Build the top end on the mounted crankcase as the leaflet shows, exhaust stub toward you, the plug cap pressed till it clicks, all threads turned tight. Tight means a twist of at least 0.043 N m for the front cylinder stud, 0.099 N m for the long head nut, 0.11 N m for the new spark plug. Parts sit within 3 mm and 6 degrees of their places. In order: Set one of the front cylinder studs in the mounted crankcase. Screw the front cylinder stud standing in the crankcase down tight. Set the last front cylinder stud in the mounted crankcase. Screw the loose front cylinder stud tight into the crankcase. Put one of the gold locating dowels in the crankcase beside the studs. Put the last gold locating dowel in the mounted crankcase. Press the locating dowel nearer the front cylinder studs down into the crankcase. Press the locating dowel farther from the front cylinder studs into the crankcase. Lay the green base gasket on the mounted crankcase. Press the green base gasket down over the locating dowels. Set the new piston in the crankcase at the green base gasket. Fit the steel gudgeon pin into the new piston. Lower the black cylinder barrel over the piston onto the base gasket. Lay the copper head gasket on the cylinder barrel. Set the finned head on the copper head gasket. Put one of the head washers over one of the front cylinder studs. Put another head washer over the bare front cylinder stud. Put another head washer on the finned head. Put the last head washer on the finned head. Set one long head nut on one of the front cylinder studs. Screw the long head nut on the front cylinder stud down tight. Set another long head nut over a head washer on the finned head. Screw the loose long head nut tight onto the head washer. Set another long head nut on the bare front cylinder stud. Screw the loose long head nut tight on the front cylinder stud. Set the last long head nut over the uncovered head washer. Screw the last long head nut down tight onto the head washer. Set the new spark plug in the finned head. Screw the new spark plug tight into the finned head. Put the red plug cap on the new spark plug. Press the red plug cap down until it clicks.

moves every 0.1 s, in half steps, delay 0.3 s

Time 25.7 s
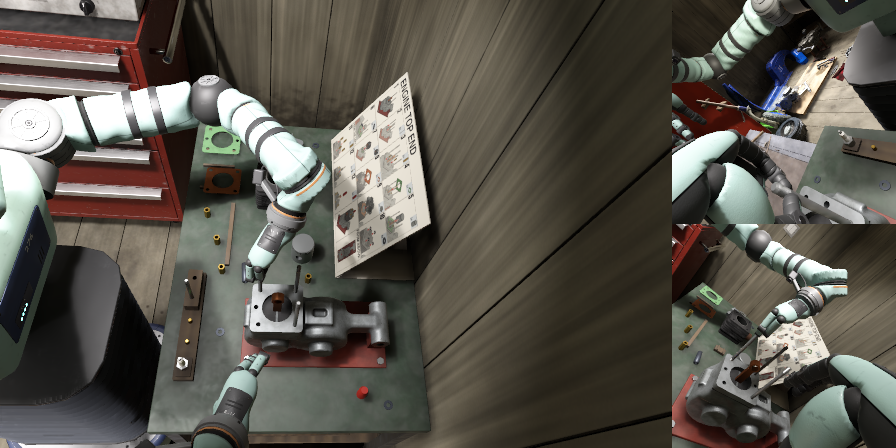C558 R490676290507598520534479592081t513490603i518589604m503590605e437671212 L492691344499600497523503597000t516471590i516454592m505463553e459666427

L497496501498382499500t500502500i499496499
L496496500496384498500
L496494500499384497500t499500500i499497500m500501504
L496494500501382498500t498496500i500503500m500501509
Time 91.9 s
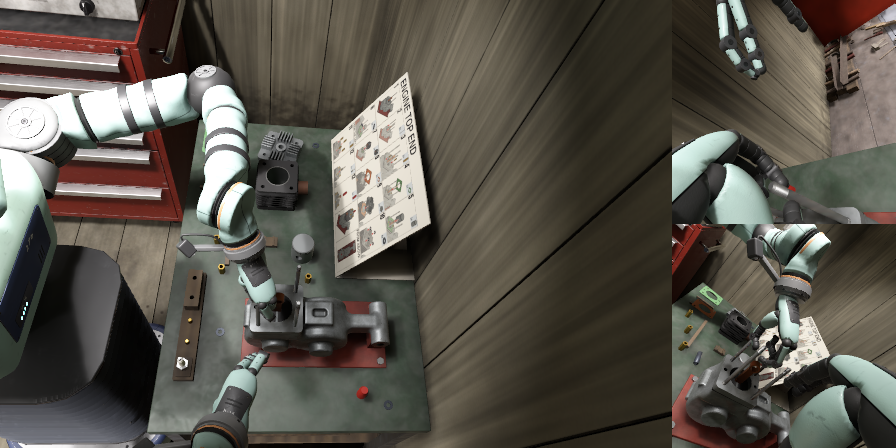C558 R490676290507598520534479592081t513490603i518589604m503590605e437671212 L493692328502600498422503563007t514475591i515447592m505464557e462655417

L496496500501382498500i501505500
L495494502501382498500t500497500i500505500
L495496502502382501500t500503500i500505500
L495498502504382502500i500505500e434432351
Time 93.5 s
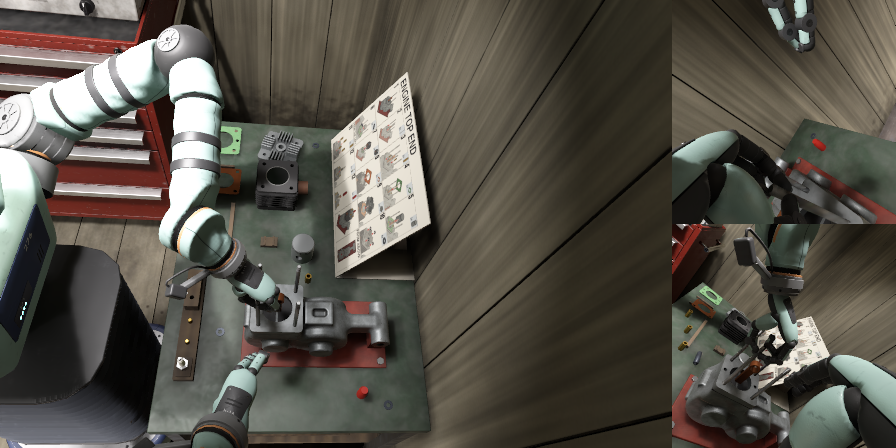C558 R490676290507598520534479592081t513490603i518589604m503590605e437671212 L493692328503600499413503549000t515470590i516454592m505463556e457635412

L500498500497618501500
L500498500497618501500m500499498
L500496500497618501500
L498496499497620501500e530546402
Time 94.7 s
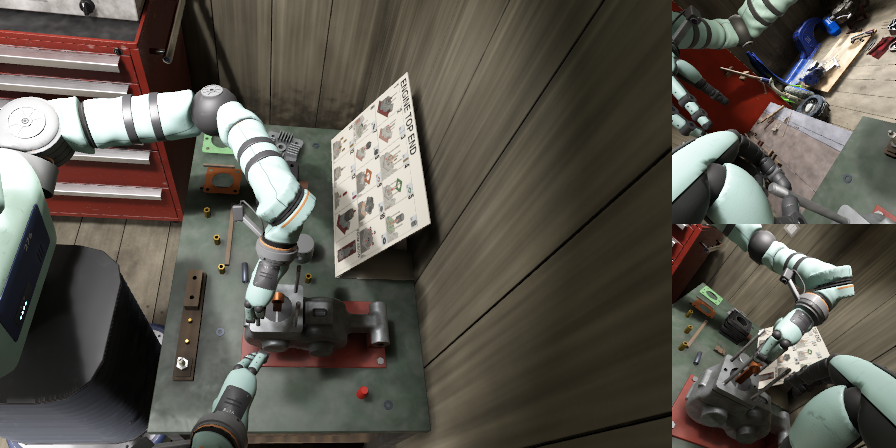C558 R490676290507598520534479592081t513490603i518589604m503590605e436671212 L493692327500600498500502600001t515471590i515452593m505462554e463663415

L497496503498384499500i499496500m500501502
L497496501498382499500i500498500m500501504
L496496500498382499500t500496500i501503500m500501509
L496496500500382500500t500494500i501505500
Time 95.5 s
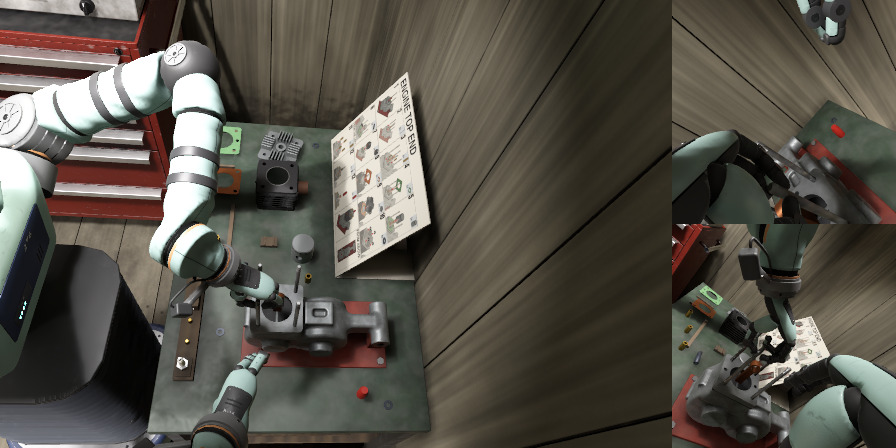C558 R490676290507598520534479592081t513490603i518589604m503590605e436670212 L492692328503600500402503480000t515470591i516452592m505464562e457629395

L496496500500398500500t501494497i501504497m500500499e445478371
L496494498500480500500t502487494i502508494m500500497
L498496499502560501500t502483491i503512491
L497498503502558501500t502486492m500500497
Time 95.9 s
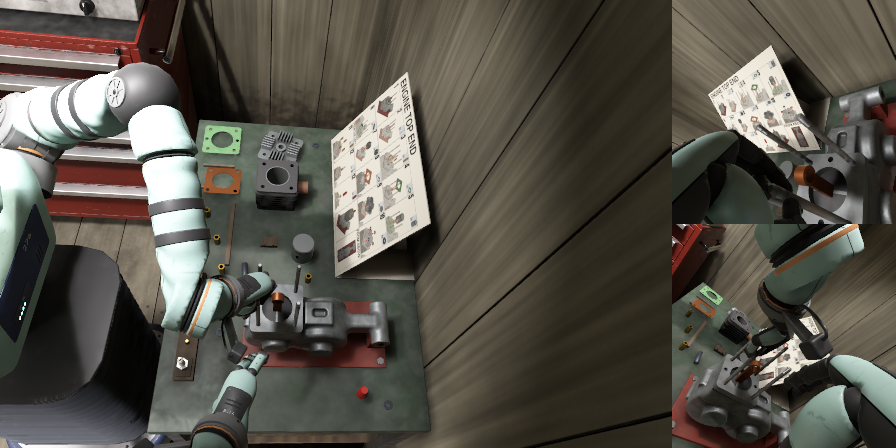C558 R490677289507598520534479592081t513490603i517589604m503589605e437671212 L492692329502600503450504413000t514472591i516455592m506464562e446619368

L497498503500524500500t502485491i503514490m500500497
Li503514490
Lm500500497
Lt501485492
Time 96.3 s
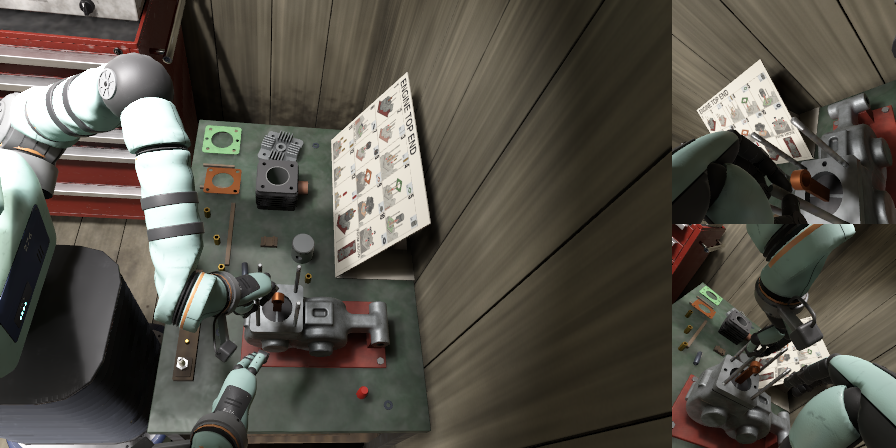C558 R490676290507598520534479592081t513490603i518589604m503590605e437671212 L492692328504600503426505433000t515470590i516454592m506463559e448618375

hold
L497498503m500500498
L496498505
hold
Lm500500498
hold
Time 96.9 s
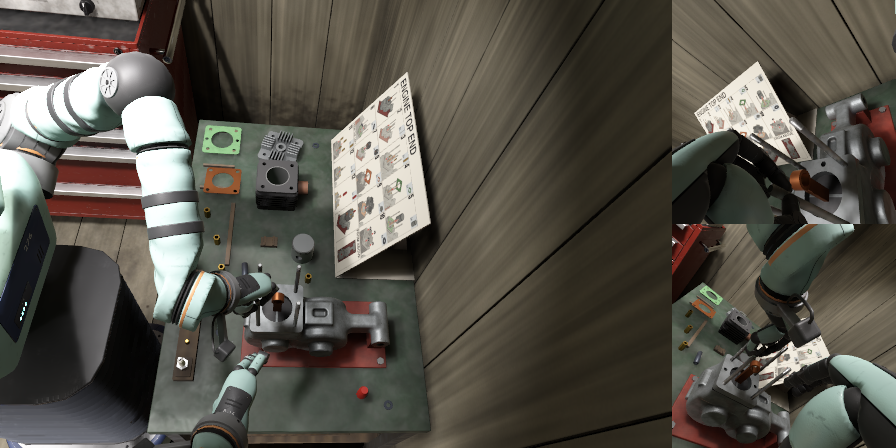C558 R490677289507598520534479592081t513490603i518589604m503590605e437671212 L492692328504600503426505433000t515470590i516454592m506463555e448618375

hold
L496498505499548502500
L498498506499598502500
L498498506500616500500
L498498504500618500500
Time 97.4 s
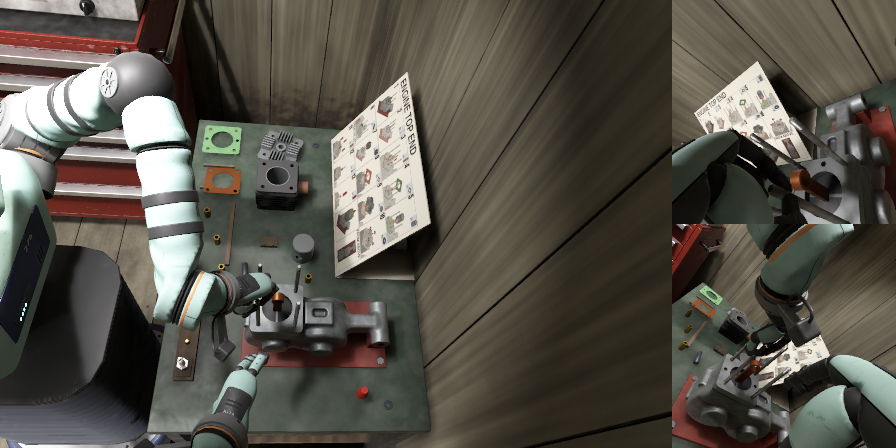C558 R490677289507598520534479592081t513490603i518589604m503590605e437671212 L492692328503600503417504444000t515470590i516454592m506463553e449618380

L498498504500618500500e527580625
L498498504498618499500
L497498503497620501500
L498498504498620499500
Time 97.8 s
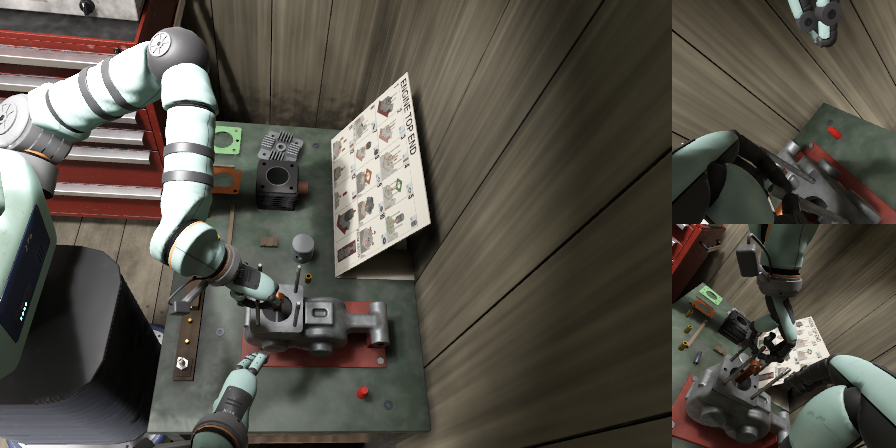C558 R490677290507598520534479592081t513490603i518589604m503590605e437671212 L492692328503600500404503528000t516469590i516454592m506463553e456631407

L499498502498618499500
L499498502498616499500
L499498502497618501500
L497498501497618501500
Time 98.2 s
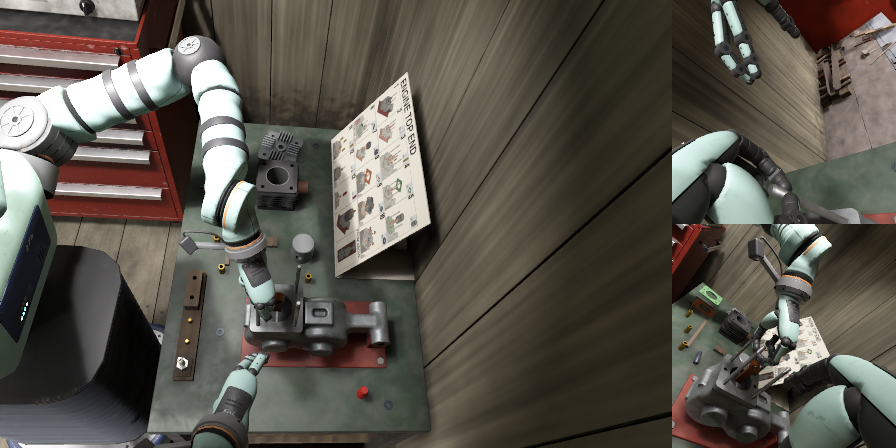C558 R490676289507598520534479592081t513490603i518589604m503590605e437671211 L492692327501600498462502593000t516469591i516454592m506463553e459649420

L496498500497618501500t500486492i503516489m500499499
L496496500497604501500t500489494i503512492e521540396
L497498501498522499500t500496498i501505497m500499500
L498498504500432500500t501500500i500499500m500501501
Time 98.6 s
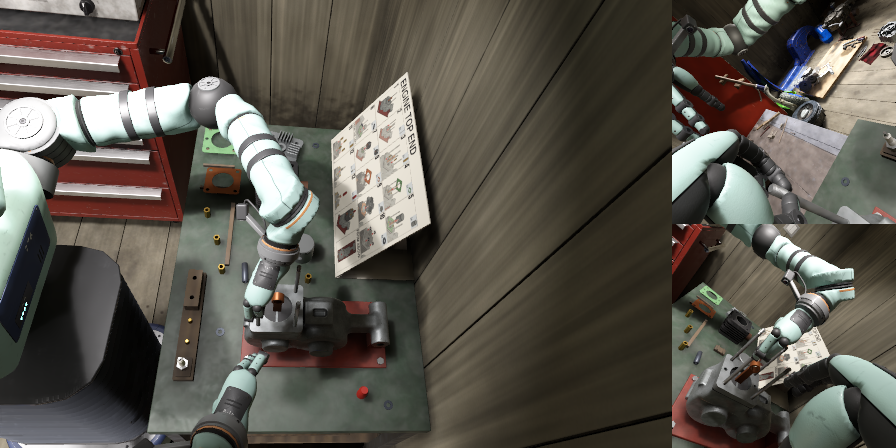C558 R490677289507598520534479592081t513490603i518589604m503590605e437671212 L492692327498600497547504588000t515469591i516454592m506463553e466661407

L499498506500390500500t500501500i500498500e482504586
L499498506500382500500t501502500i500497500
L500498504500382500500t500503500i500498500
L499496502498382499500t500504500i499496500
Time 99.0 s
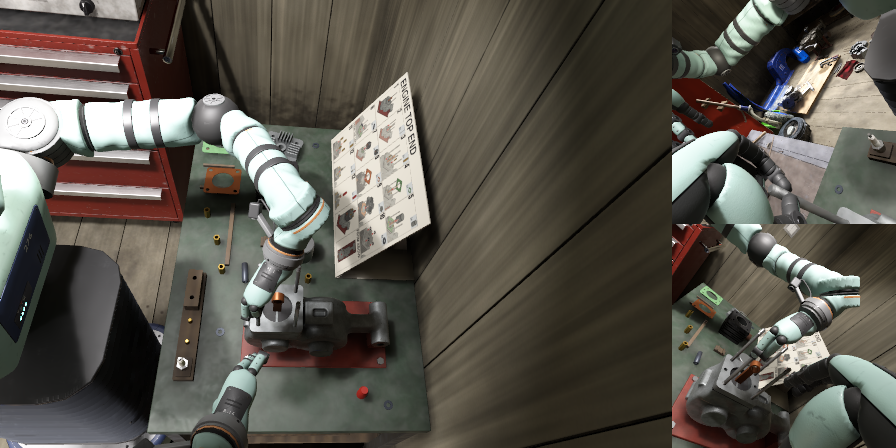C558 R490676290507598520534479592081t513490603i518589604m503590605e437671212 L492692327499600497522503597000t515470591i515452593m506463553e465665412

L495496502498382499500e487428501
L495496502498384499500i500497499m500500501
L495496502498384499500i500499499m500500505
L495496502498382499500t499496500i500504499m500500509
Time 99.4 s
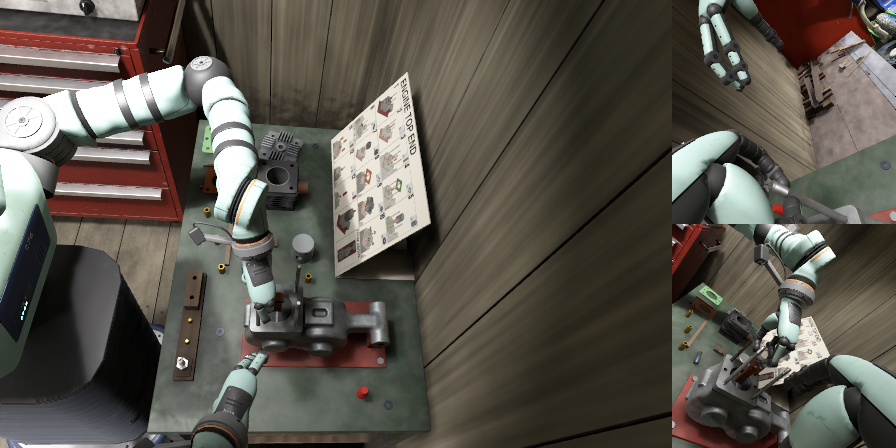C558 R490676290507598520534479592081t513490603i518589604m503590605e436671212 L492692328502600498438503578005t515473591i515448593m506463554e460652419

L497496501501382498500t499494500i500505500
L497496501503382499500
L495496502503382499500i501505500
L495496502503382499500t501502500i501505500
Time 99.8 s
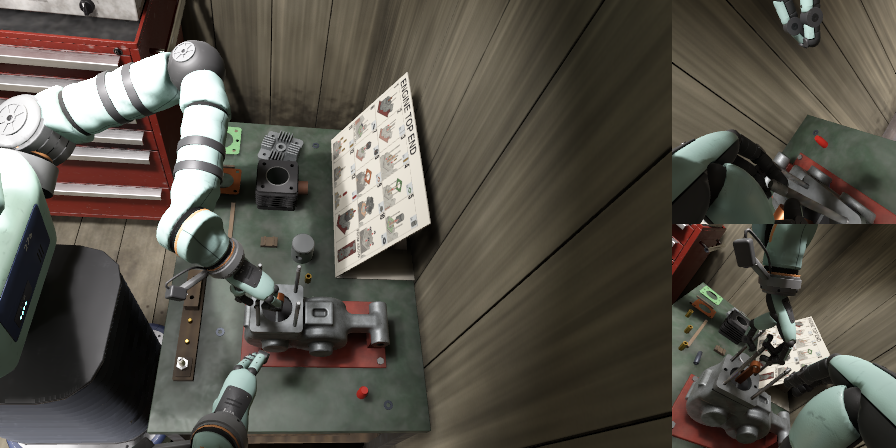C558 R490676290507598520534479592081t513490603i518589604m503590605e437671212 L492692328503600499400503501002t515471591i515450592m506464561e459634402

L495496502502382501500t501502499i501505499e448462358
L496496500502398501500t502495497i501504497m500500499e443476371
L496494498500480500500t502488493i502508494m500500497
L500496500500568500500t502483490i502511491
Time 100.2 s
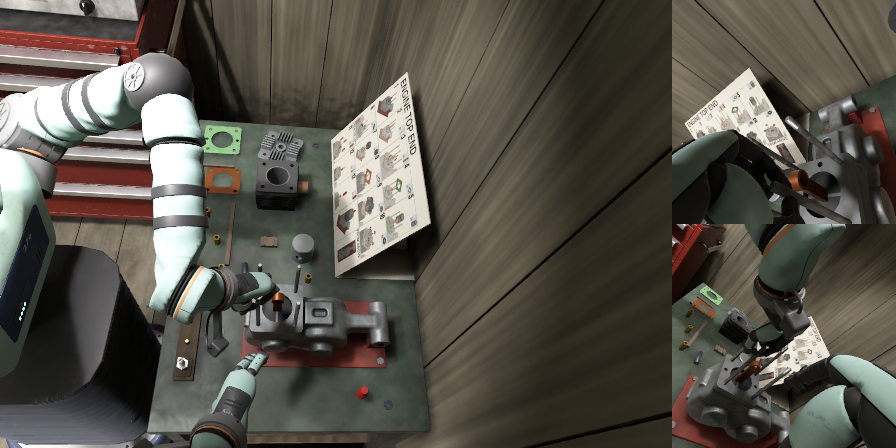C558 R490676289507598520534479592081t513490603i518589604m503590605e437671212 L492692329502600503436504423000t514472591i516455592m506463563e450621374

L500498504502608501500t502486492m500500497
L498496504502616501500t502485492i502514491m500500497
L499496502501618503500
L500498500499618502500m500500497
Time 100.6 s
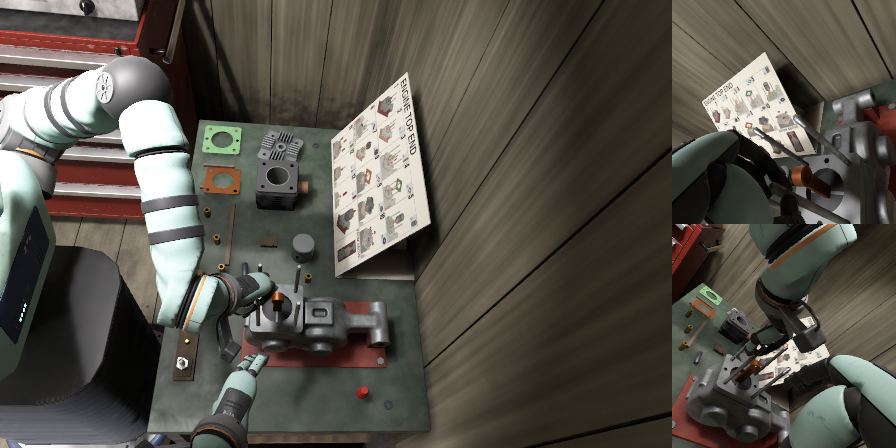C558 R490676290507598520534479592081t513490603i518589604m503590605e437671212 L492692328504600502417505444000t515469590i516454592m506463560e449618380

L497498501497616501500i502514490
L497498501500616500500
L498498499500618500500i503515489m500500498
L498498499499618502500
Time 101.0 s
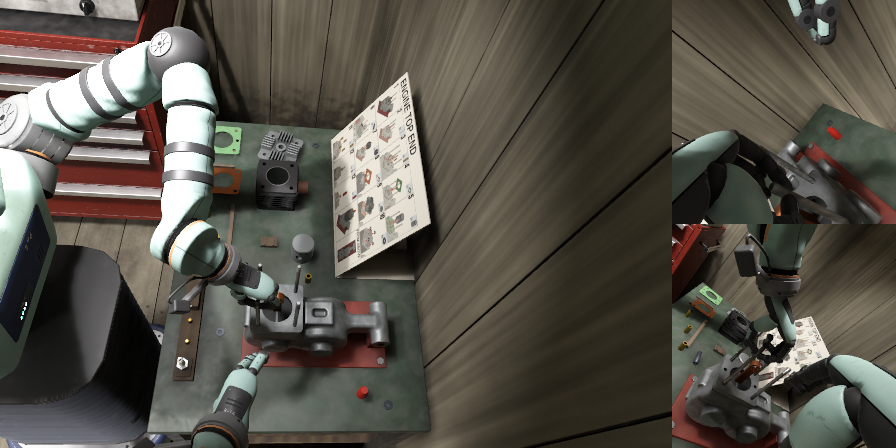C558 R490676290507598520534479592081t513490603i518589604m503590605e437671212 L492692328504600499404504529000t514469590i516454592m506463556e457631408

L497498501497618501500
L497498501497618501500m500499498
L497496501497618501500
L496496500497618501500
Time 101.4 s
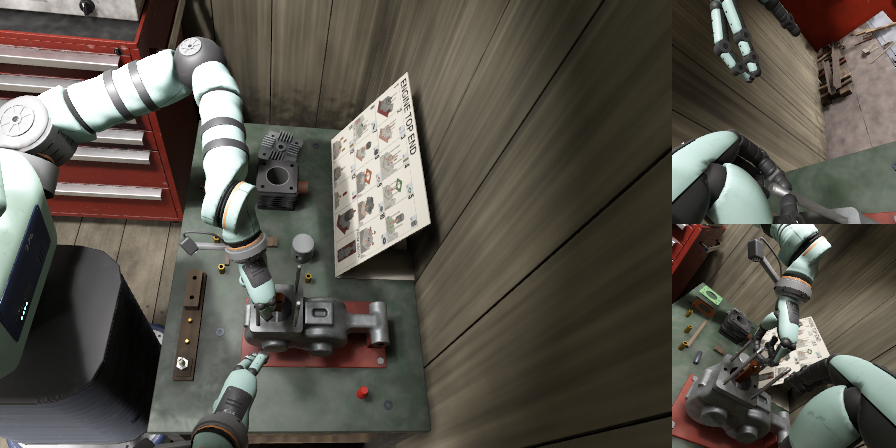C558 R490677289507598520534479592081t513490603i518589604m503590605e436671211 L493692328501600498462503592000t514469591i515454592m506463554e459649420

L494496499497620501500e529542402
L494496499497602501500t502489494i503512492e521536396
L495496502500518500500t501496498i501504498
L497496503502430501500t500501500i500499500
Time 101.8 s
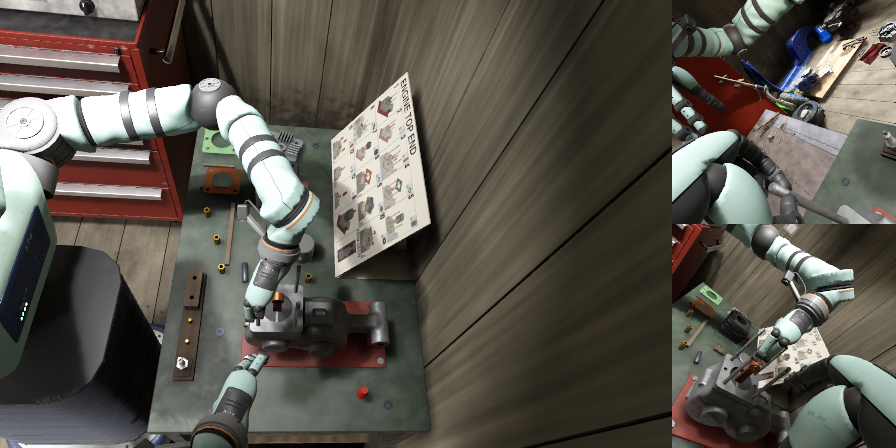C558 R490677289507598520534479592081t513490603i518589604m503590605e437671212 L492692327498600497548504587000t514469591i515454592m506462553e466662406

L497496507500390500500t500501500i500498500
L498496506498382499500t500502500i499498500
L498498504498382499500t501503500i500498500
L499498502498382499500t500504500i499495499m500500502
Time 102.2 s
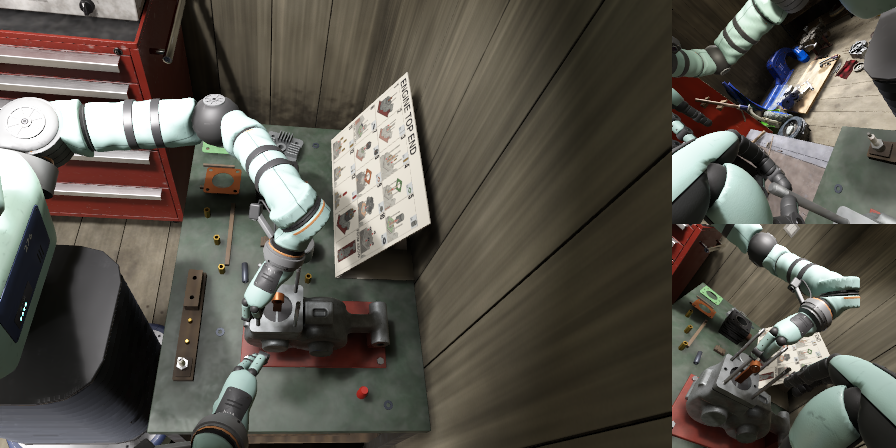C558 R490676290507598520534479592081t513490603i518589604m503590605e436670212 L492692327499600497522503597000t514470591i515452593m506462553e464664412

L497496501498382499500m500501505
L495496502498382499500i500497499m500502506e494426469
L495496502498382499500m500501506
L496496500498382499500t501496500i501503500m499500505
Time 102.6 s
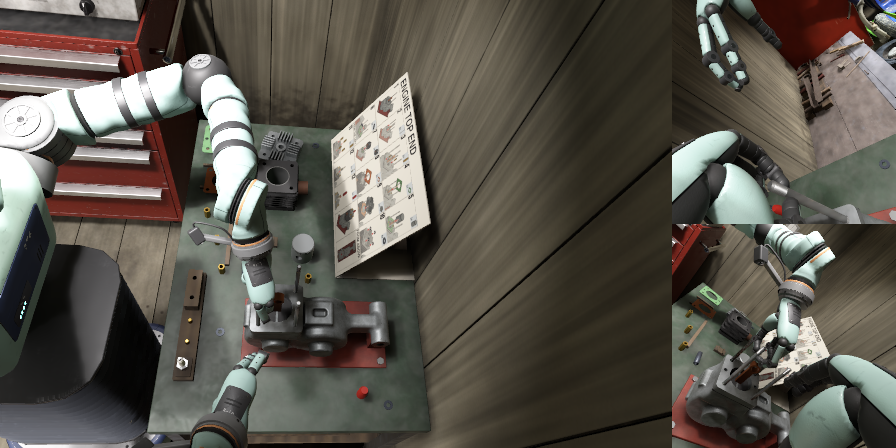C558 R490676290507598520534479592081t513490603i518589604m503590605e436671212 L493692328502600498438503578005t514473591i515448592m506463555e460650419

L496496500499382497500t501494500i501505500
L495496502501390498500i500505500
L495494502503432499500i500505500m500500501
L497494503503476499500t500503500i500505500
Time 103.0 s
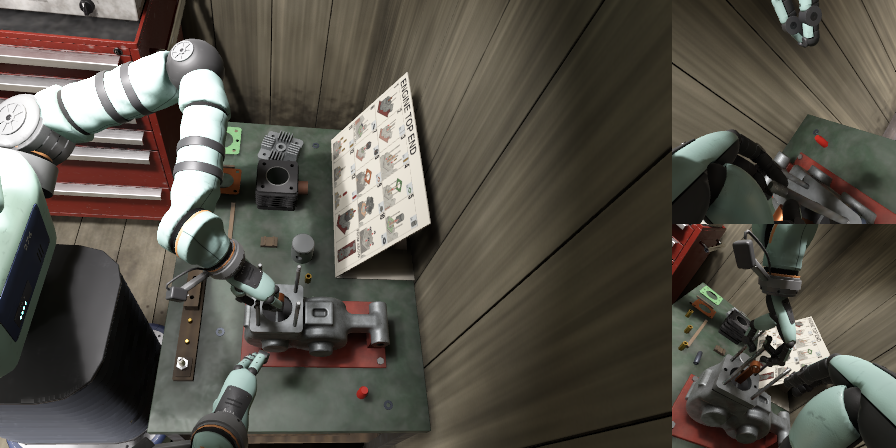C558 R490677290507598520534479592081t513490603i518589604m503590605e437671212 L492692328503600499400503501002t515471591i515449592m505464561e458633402

Lt500500498i500503498
Lt501493495i502507495m500500498
L497498501500492500500t502486492i503511492m500500497
L496498500500450500500t501489494i501508495
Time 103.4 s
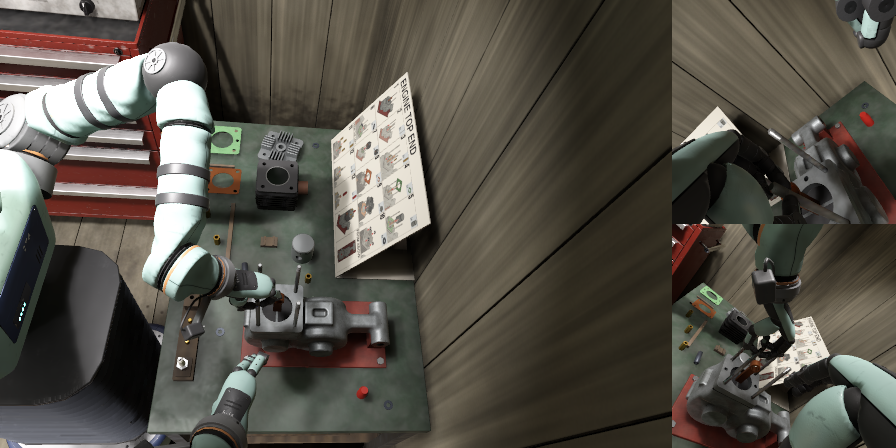C558 R490677289507598520534479592081t513490603i518589604m503590605e437671212 L492692328504600501404504471000t515471591i515453592m505464562e456626392

L496498500500406500500t501492496i501506497m500500497
L496498500500388500500t501494497i501504498m500500497e452470368
L496498500500400500500t501492496i501506497e448482379
L499496502500482500500t502491496i502507496m500500497
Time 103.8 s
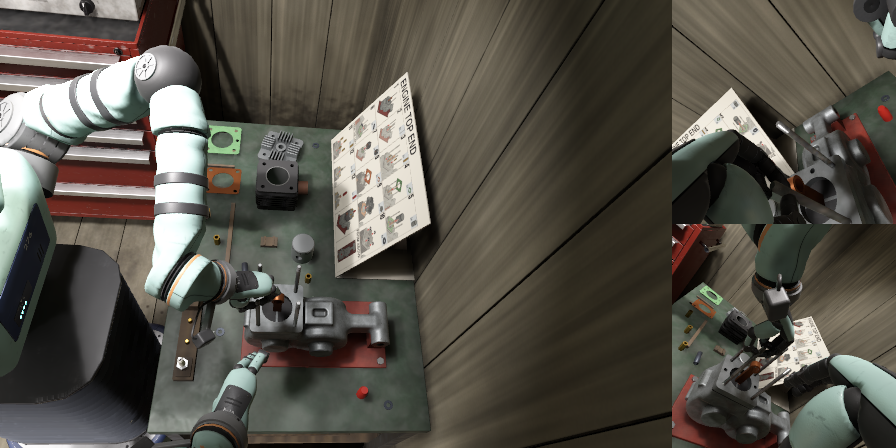C558 R490676290507598520534479592081t513490603i518589604m503590605e436671212 L492692329503600503421504439000t515469590i516454591m505464559e452622380

L501498503502568501500t502490494i502509494
L502498505502608501500t502489494i502511493m500500498
L503498503500618500500t502488493i501513492m500500498
L500498500500620500500i502512492m500499498
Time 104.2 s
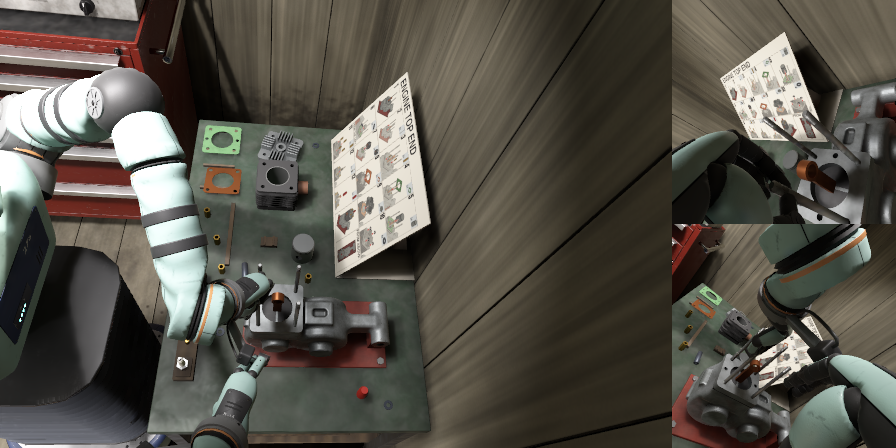C558 R490676289507598520534479592081t513490603i518589604m503590605e437671212 L492692328503600503432504427000t514469589i517453591m505464555e447618373

L500498500500620500500e543580636
L500498500500618500500
L498498499498618499500
L496498498498620499500
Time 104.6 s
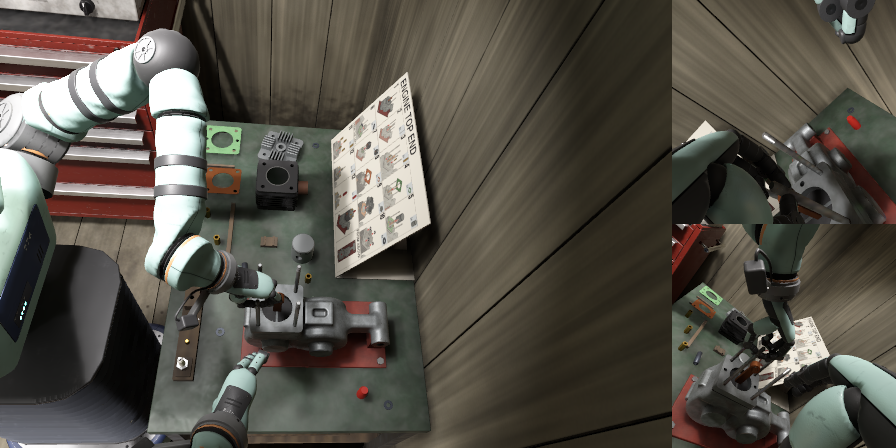C558 R490676290507598520534479592081t513490603i518589604m503590605e437671212 L492692328503600500400503507000t514469590i516454591m505463553e455627401

L496498498498620499500
L496498498498620499500
L496498498498618499500
L496496498498618499500
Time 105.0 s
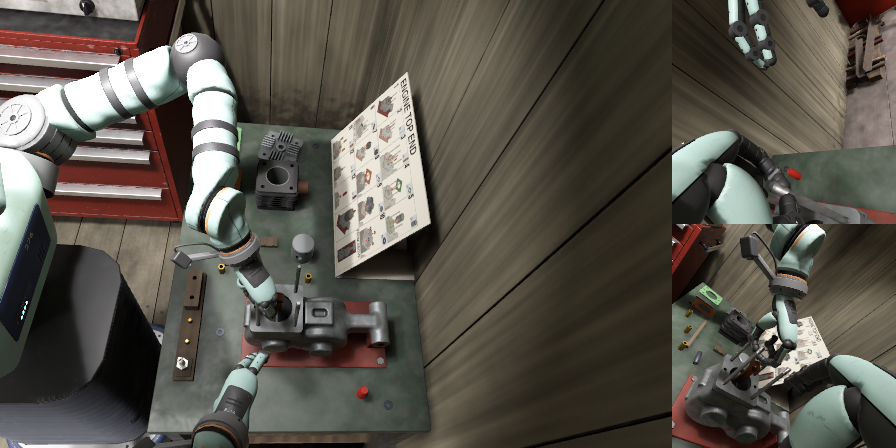C558 R490677290507598520534479592081t513490603i518589604m503590605e436671211 L493692328501600498442502582000t514469590i516453591m505463553e459645419

L494496499496620498500
L494496499496620500500
L494496499498602499500t502491495i502510494e520534399
L495496502499520497500t501497498i501503498
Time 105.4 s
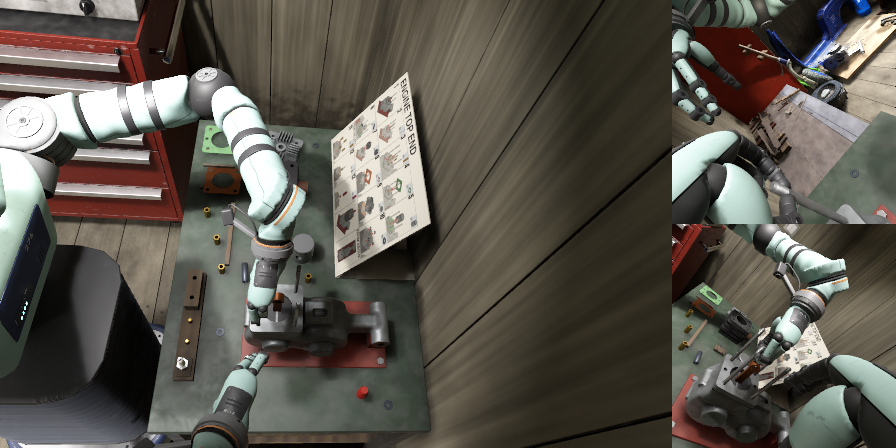C558 R490677289507598520534479592081t513490603i518589604m503590605e436671211 L493692327498600497527503596000t514469590i516453591m505463553e464661411

L496498505501430498500t500501500i500499500
L497498507501390498500t500501500
L497496507499382497500t500501500i499497500
L498496504499382497500t500502500i499497500
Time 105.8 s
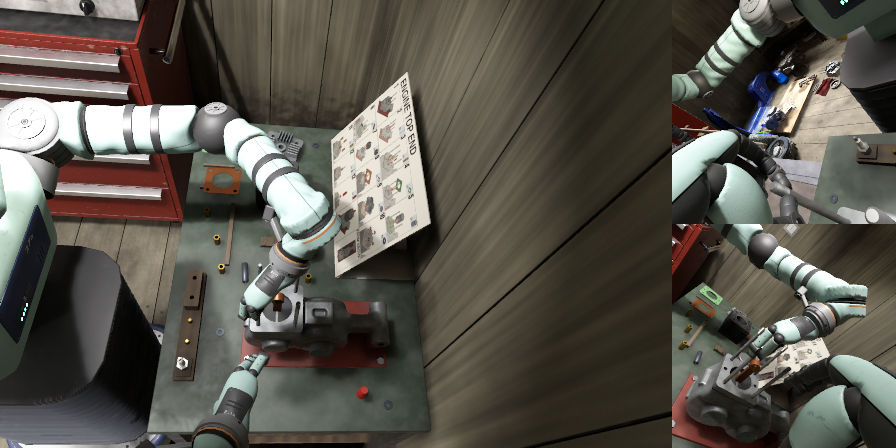C558 R490677289507598520534479592081t513490603i518589604m503590605e436670212 L492692327498600497543503590000t514470590i516454591m505463553e466665407

L499496502498382499500t500502500i499497500
L499496502496382498500e486430503
L497496503499384497500i500498500m500501503
L497496503498384499500t501501500m500500505
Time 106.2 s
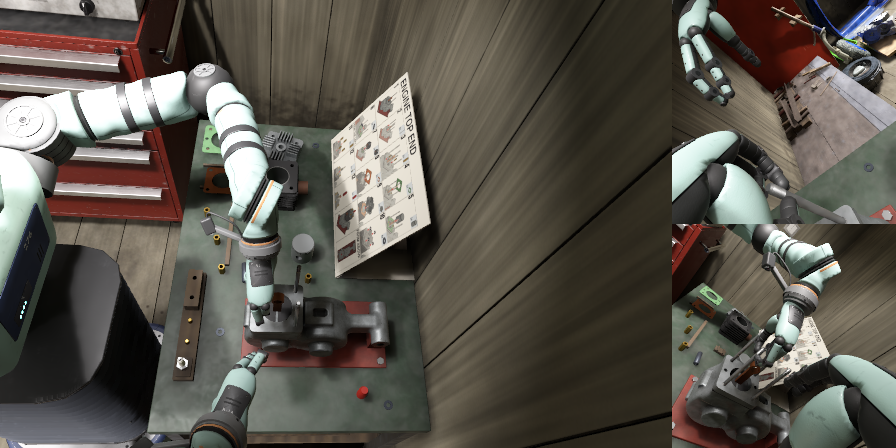C558 R490676290507598520534479592081t513490603i518589604m503590605e436671212 L492692328501600498457502590003t514472590i515450591m505463553e461654420

L497494503499382497500t501497501i500502501m500501509
L495496502501382498500t501495501i500504501m500500507
L495496502501382498500i500505500
L495496502503382499500t500496500i501506500
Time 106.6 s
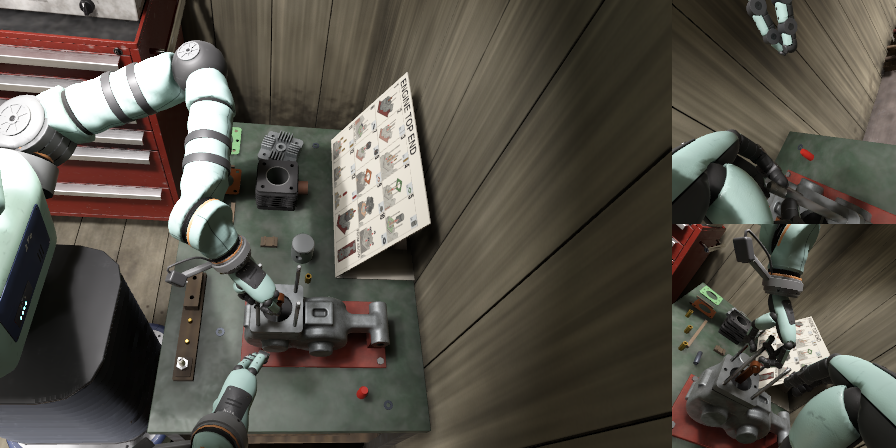C558 R490676290507598520534479592081t513490603i518589604m503590605e437671212 L492693328503600499403503523004t514472590i515449591m505463558e459637408

L495496502503382499500t500501499i500502499
L495496502503382499500t501495497i501505497m500500499e449466360
L496496500502400501500t502489493i502510493m500500497e447482375
L498494499500482500500t503485490i503513491
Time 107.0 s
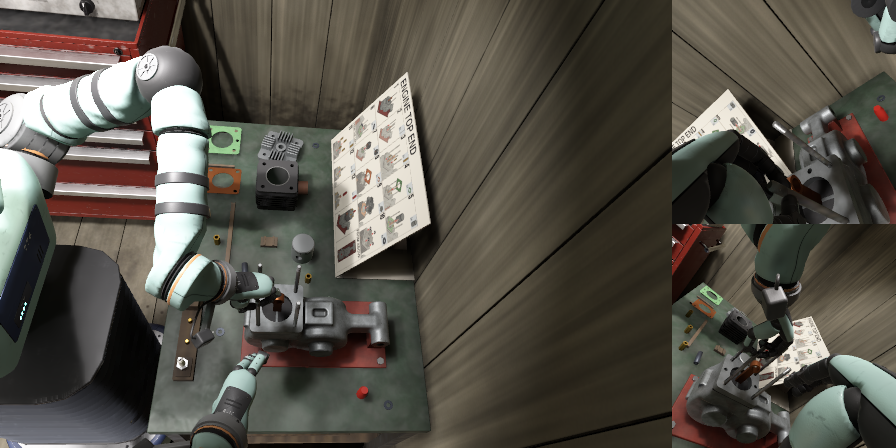C558 R490676289507598520534479592081t513490603i518589604m503590605e437671212 L492693328503600502421504439000t514469591i515453593m505464562e452622380

L502496501502568501500t503485491m500500497
L501496503502608501500i502514491m500500497
L501496503502616501500t504485491
L500496500501618503500t503485491m500500497
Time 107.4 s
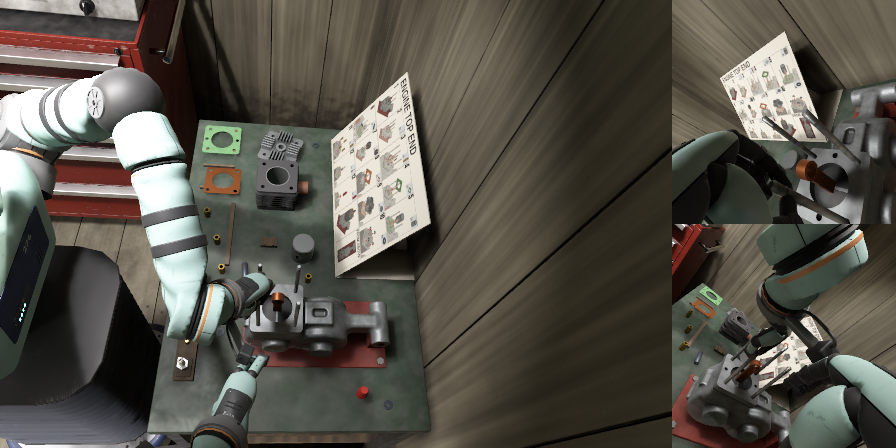C558 R490676289507598520534479592081t513490603i518589604m503590605e437671212 L492692328503600502432504427000t513469590i516454591m505463559e447618373

L499496497499620502500
L499496497500618500500
L497496497500618500500i503514490m500500498
L497496497500618500500
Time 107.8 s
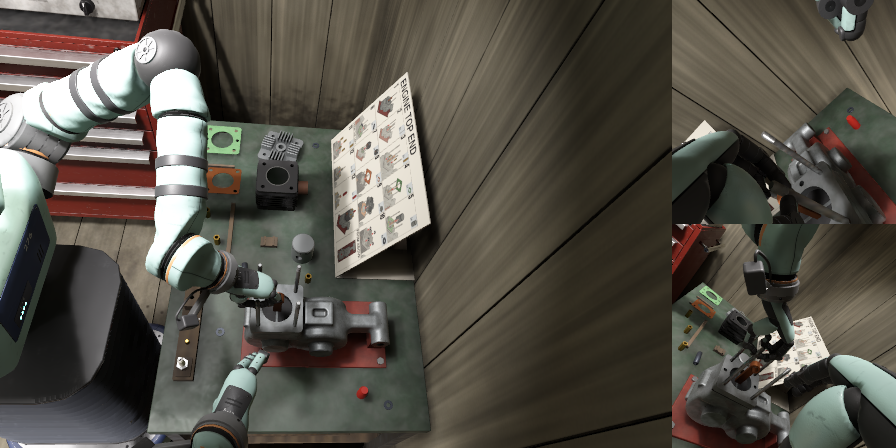C558 R490676290507598520534479592081t513490603i518589604m503590605e437671212 L492692328503600500400503507000t513469591i516454592m505463556e455627401

L496496498498616499500
L494496498498616499500m500499498
L494496498500618500500
L494496498498618499500
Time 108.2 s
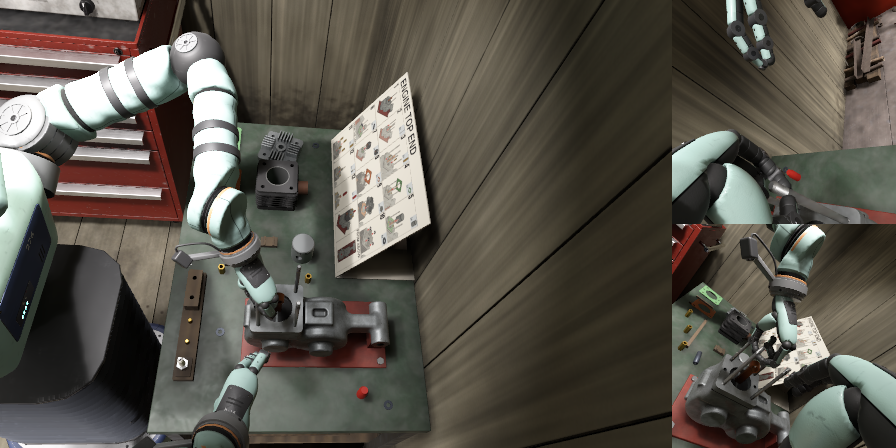C558 R490677290507598520534479592081t513490603i518589604m503590605e436671211 L493693328501600497443503582000t513469591i516454592m505463554e458645419

L494496499498618499500
L492496499499618497500e530540400
L491496500499602497500t502489493i502511492e523534397
L493496501501520498500t501496498i501504498e506526472
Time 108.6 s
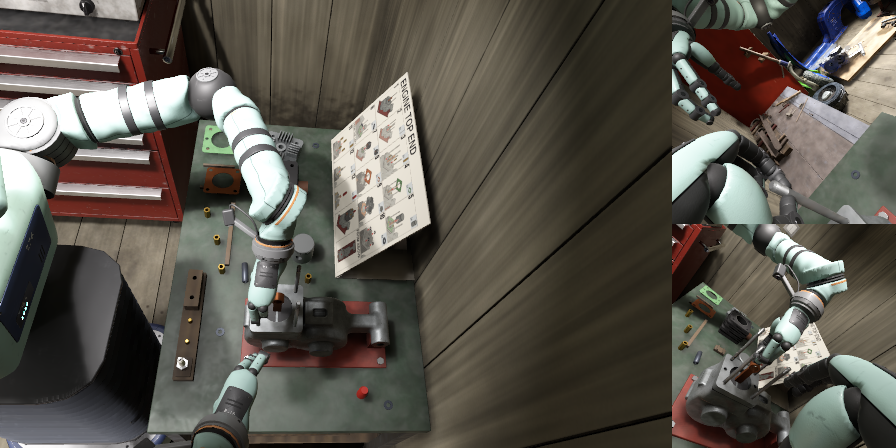C558 R490677289507598520534479592081t513490603i518589604m503590605e436671211 L493693327498600496527504596000t513468591i516454592m505462553e464661412

L494496504503430499500t500501500i500499500
L495496507503390499500t500501500i499498500
L497496507501382498500t501502500i499497500
L498498504499382497500t501502500i499498500
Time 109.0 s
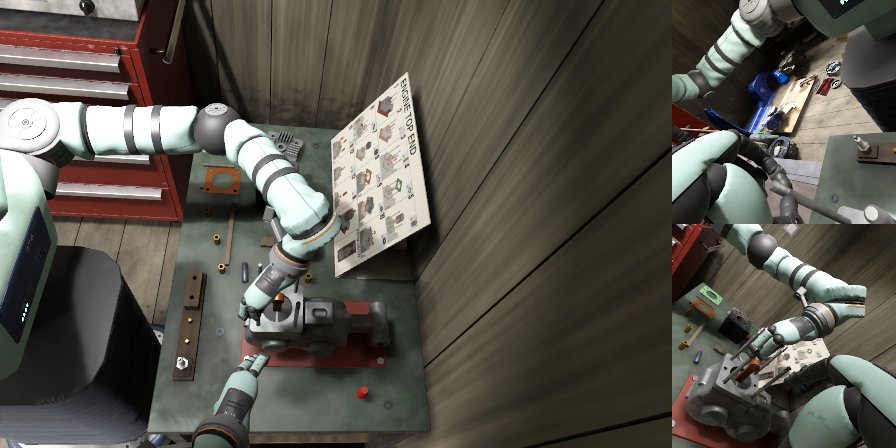C558 R490677289507598520534479592081t513490603i518589604m503590605e437671212 L492693327498600497543504590000t513469591i516454592m505462553e466666407

L497496501498390499500t500504500i499495500m500500502
L497496501496432498500t501503500m500501505
L497496501496476498500i500497499m500502506
Lm500501506
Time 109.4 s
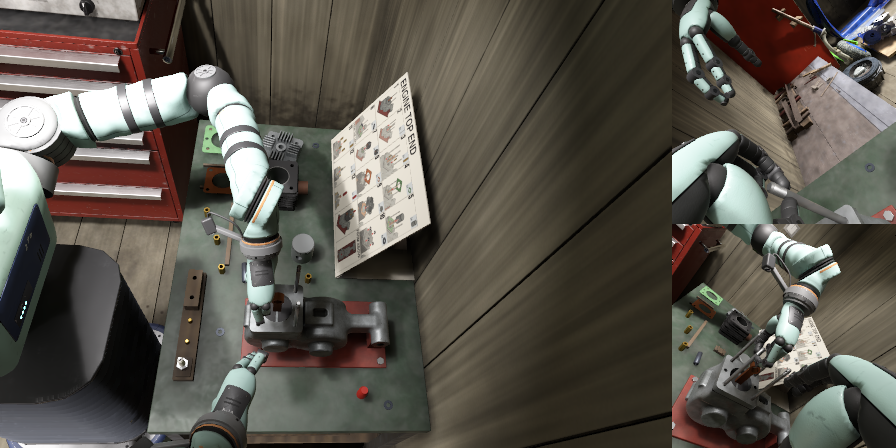C558 R490676290507598520534479592081t513490603i518589604m503590605e436671212 L492692328501600497459503591003t513472591i515450592m505462553e461656420

Lm500500503
L497498503500492500500m500500503
L497498503502452501500m500500502
L496496505502408501500m500500502
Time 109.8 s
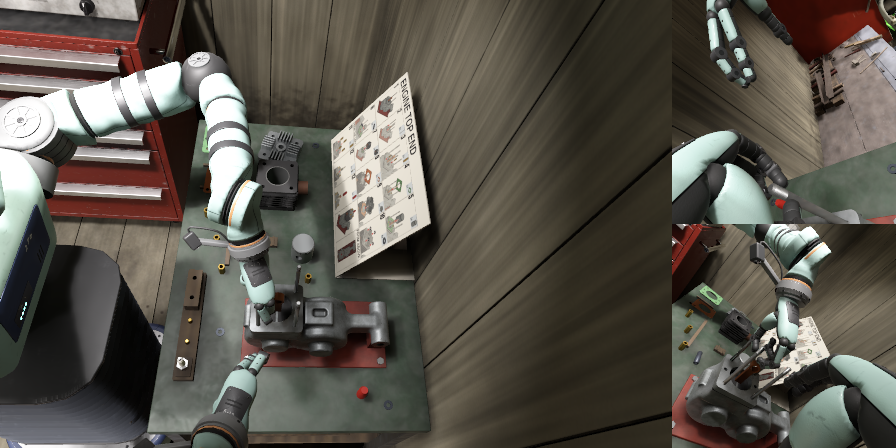C558 R490677290507598520534479592081t513490603i518589604m503590605e437671212 L493692327502600496450505586006t514474591i515447591m505464559e460654421

L494494504501388498500m500499502
L496494500501382498500t500497499i500502500
L497496501501382498500t500495499i500504500
L497496501503382499500
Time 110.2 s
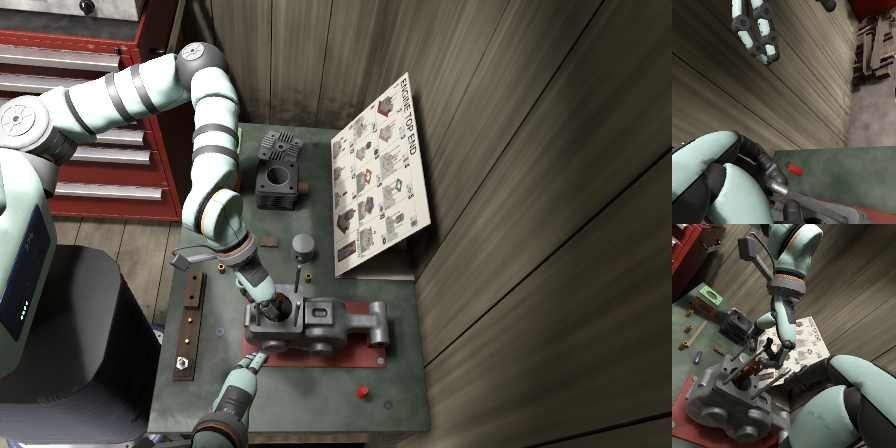C558 R490676290507598520534479592081t513490603i518589604m503590605e437671212 L492693328503600498411503545006t514474591i515447591m505464562e459642414

L497496503503382499500t500497500i500505500
L495496502503382499500t500503500i500505500
L495496502502382501500i501505500e449466362
L495496502500398500500i501505500e447480377
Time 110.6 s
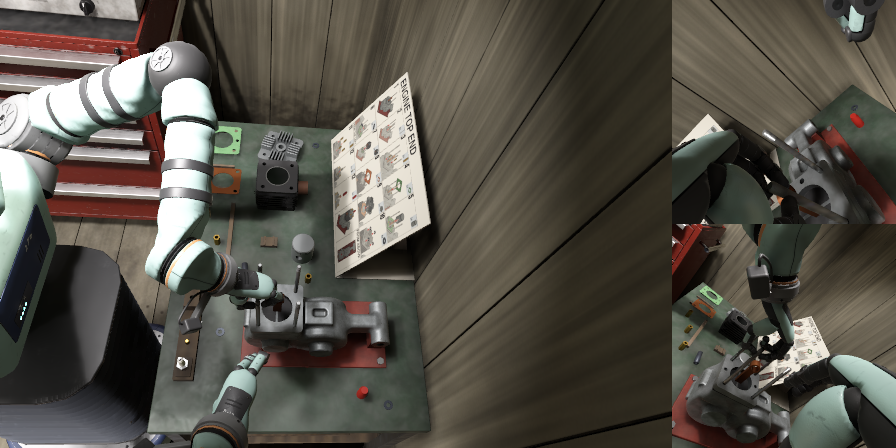C558 R490677289507598520534479592081t513490603i518589604m503590605e437671212 L492693328503600501409504458001t514470590i515451591m505463562e455625388

L497494501501482498500t501494498i501504498m500500499
L499496502503568499500t502488495i502508494m500500497
L498498504501608503500t503484492i503513490
L499496502501618503500t502486493i503512491m500500497
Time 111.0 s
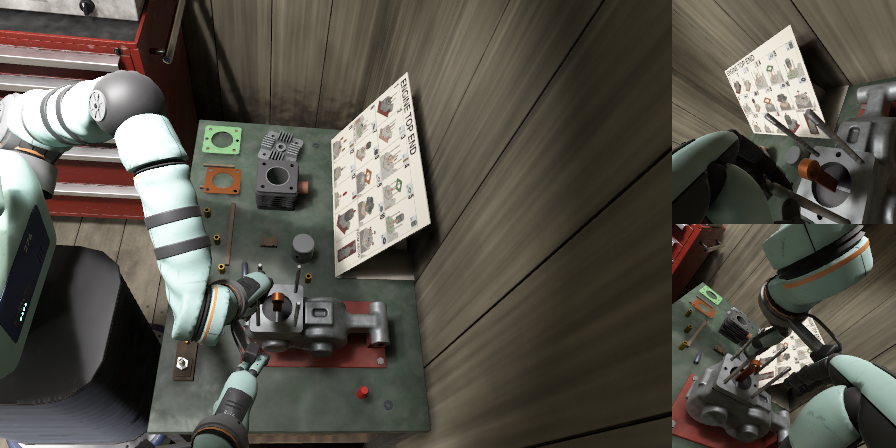C558 R490677289507598520534479591081t513490603i518589604m503589605e437671212 L492692328503600503446504416001t514472590i516455593m505463562e446618368

L499496502500618500500t501485492i503514490m500500497e546556635
L498496499500618500500
L498496499500618500500m500500497
L497496501498618499500
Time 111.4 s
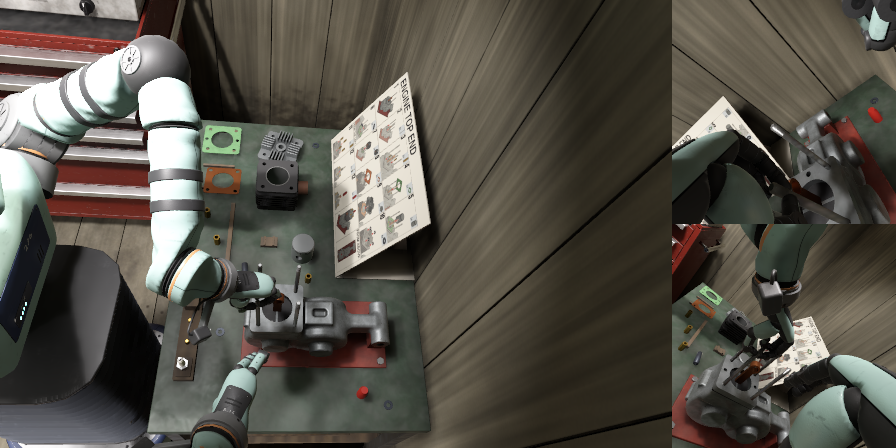C558 R490676290507598520534479592081t513490603i518589604m503590605e437671212 L492692328504600501401504485000t515470590i516455592m506463559e454623394

L497498501498618499500
L497498501500618500500m500500498
L497496501499618502500
L497496501497618501500
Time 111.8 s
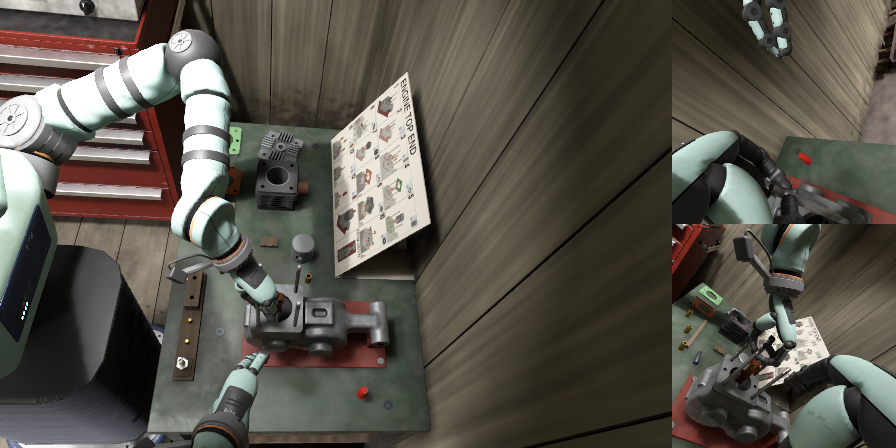C558 R490677290507598520534479592081t513490603i518589604m503590605e436671211 L493692328503600498426503567000t514469590i516454592m506463556e458641417

L496496500496618500500m500499498
L496496500497618501500
L496496500499618502500
L495496502498600499500t502489494i502512492e522534398
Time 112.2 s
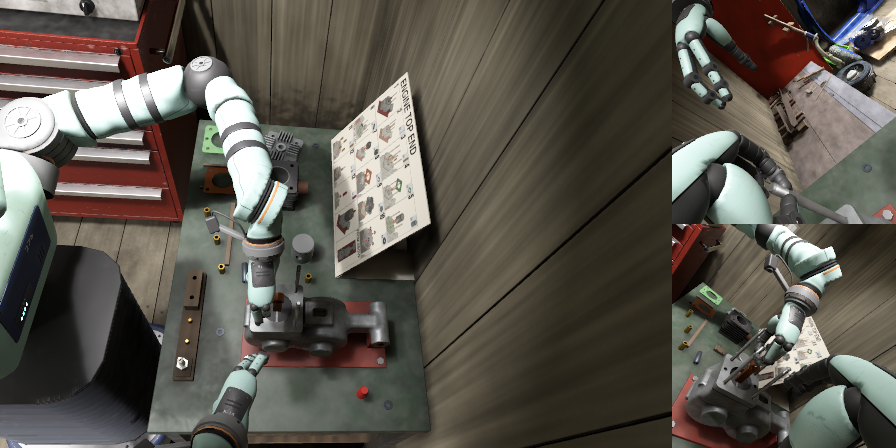C558 R490677289507598520534479592081t513490603i518589604m503590605e436671211 L493692327500600497506503600000t514469590i516454592m506463554e463658416

L497496503498518499500t501496498i501504498
L498496506500430500500t500501500i500499500m500500501
L497498507503390499500t500501500
L498498506501382498500t500502500i499498500
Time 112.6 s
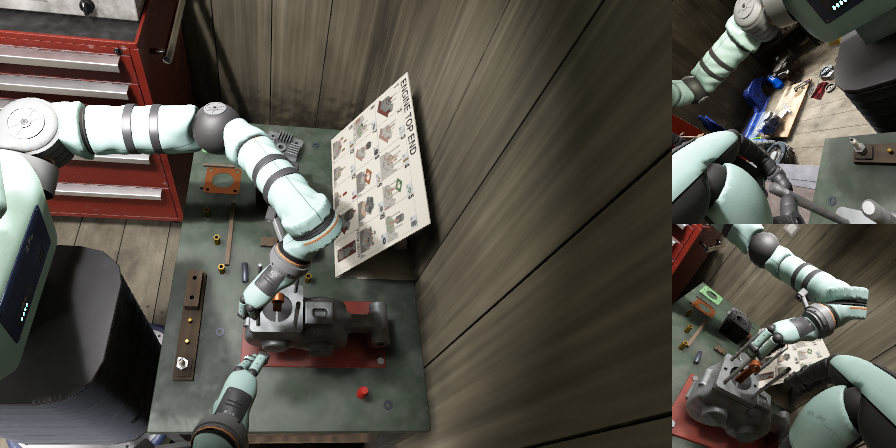C558 R490677289507598520534479592081t513490603i518589604m503590605e437671212 L492692327497600496559505581000t514469590i516454592m506462553e467666402

L498496504498380499500t500503500i499498499
L499496502498382499500t500504500i499495499m500501501
L499496502498382499500t500502500i499495499m500501504
L497496503498384499500t501501500m500500505
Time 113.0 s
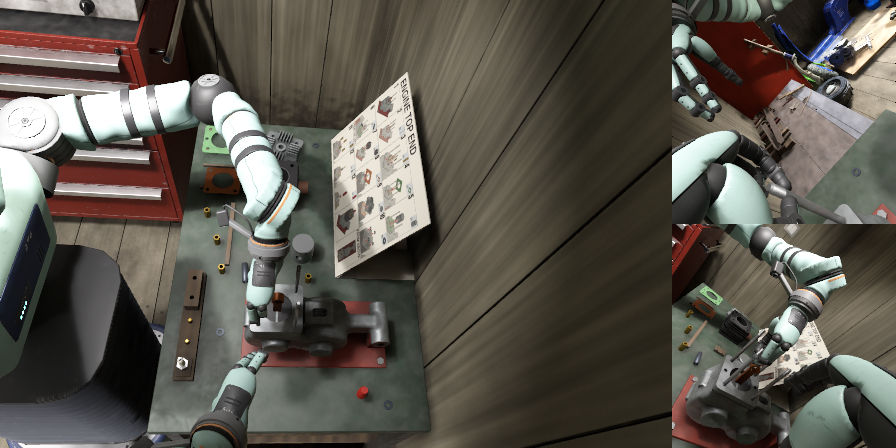C558 R490676290507598520534479592081t513490603i518589604m503590605e436671212 L492693328501600497478503597002t514471590i515451593m506462554e462659419

L495496502498384499500i500499500m500500505
L495496502499382497500t501497500i501503500m500500506
L495496502501382498500t500495500i501505500
L497496501503382499500i501505500
